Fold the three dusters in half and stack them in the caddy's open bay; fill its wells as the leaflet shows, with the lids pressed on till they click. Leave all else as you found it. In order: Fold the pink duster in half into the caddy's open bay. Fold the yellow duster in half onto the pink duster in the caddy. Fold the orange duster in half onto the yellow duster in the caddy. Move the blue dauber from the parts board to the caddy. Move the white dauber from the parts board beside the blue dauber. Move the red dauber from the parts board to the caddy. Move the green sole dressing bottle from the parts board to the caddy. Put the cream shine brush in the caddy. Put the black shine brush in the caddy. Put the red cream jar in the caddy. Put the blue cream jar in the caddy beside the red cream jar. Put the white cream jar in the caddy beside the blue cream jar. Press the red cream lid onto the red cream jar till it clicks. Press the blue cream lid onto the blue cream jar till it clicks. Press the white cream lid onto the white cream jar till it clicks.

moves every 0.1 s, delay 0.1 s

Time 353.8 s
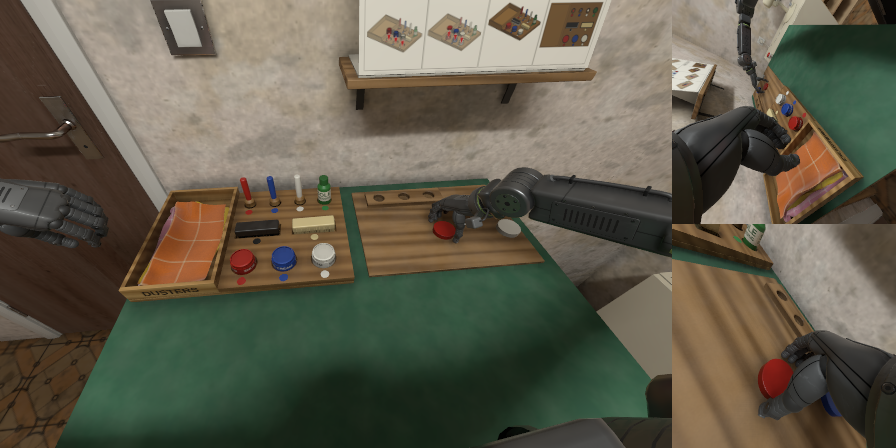C546 R571619361500600500455500589064t513500605i518576605m504578605r490578602l477573592e621552281 L411573316497596528400499491019t516472605i518440605m503440605r490439602l477438592e374549235 E488546

Rt500504500i500495500r500496500l500496500
Rt500504500i500495500m500495500r499495500l500495500
Rt500504500i500495500m500495500r499495500
Rt500504500i500495500r500495500l500496500
Rt500504500i500495500m500495500r500495500l500496500
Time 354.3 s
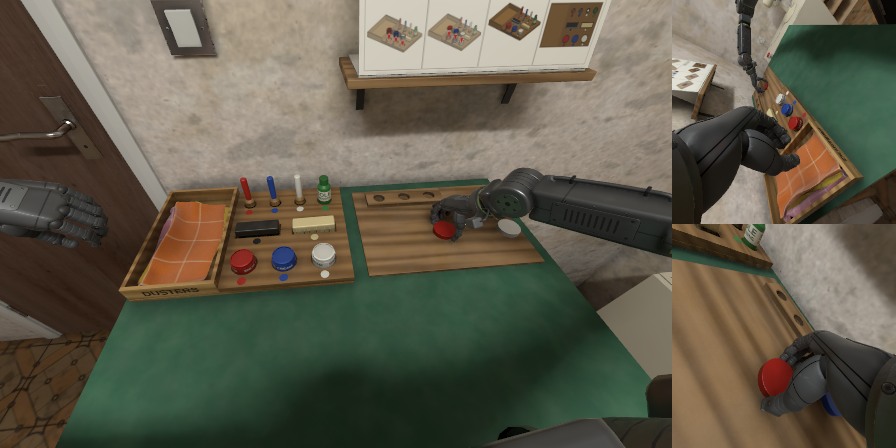C546 R571619361500600500455500589052t513506605i518569605m504573605r489571602l477566592e621552281 L411573316497596528400499491019t516472605i518440605m503440605r490439602l477438592e374549235 E488546

Rt500499500i499500500m500495500r500495500l500496500
Rm500495500r500495500l500496500
Rm499495500r500495500l500496500
Rm499495500r500495500l500496500
Rm500495500r500495500l500495500
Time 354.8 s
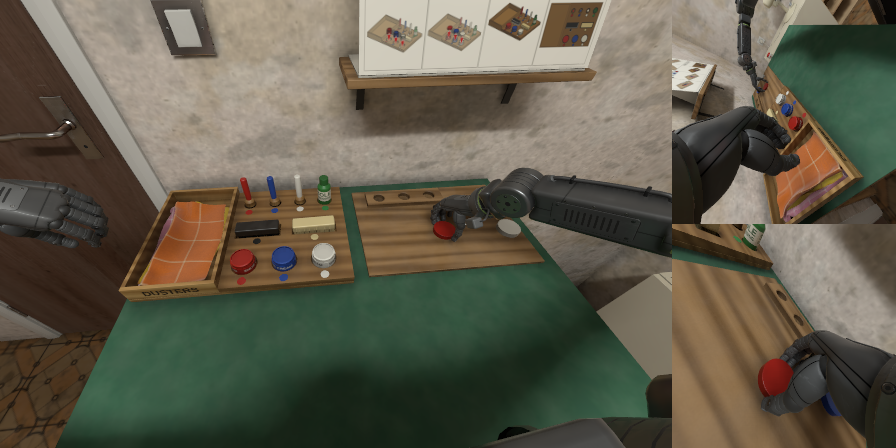C546 R571619361500600500455500589050t513505605i517569605m503568605r489564602l477560592e621552281 L411573316497596528400499491019t516472605i518440605m503440605r490439602l477438592e374549235 E488546

Ri501500500m500495500r500495500l500495500
Rm500495500r500495500l500495500
Rt500509500i500496500m500498500r500502500l500507500
R500500499t501525497i500488498m500494498
Rt502538491i499481496m500490497
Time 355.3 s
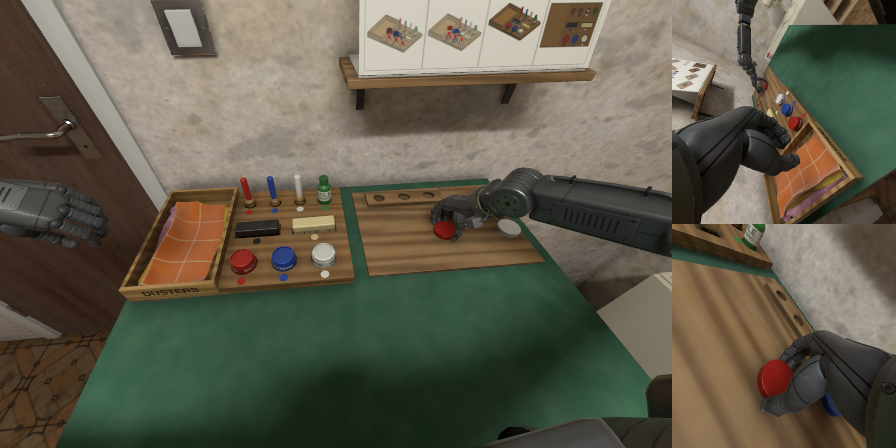C546 R571619361500600500455500589047t513506605i518567605m503566606r489560602l477558592e621552281 L411573316497596528400499491019t516472605i518440605m503440605r490439602l477438592e374549235 E488546

Rt503538490i499480496m501488497
Rt503539488i499476495m501484496r500499500l500499500
Rr500496500l500496500
hold
Ri500476494
